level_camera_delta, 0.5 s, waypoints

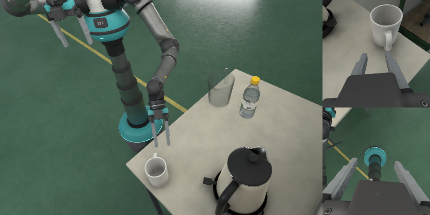R -345 359 667, 0 100 0, -100 0 3, 80. L -91 721 455, 5 64 -77, -100 -1 -7, 38. Camera 800, -10 74 67, 99 13 0

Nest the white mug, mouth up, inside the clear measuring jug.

R500500500 L472539462500498500500
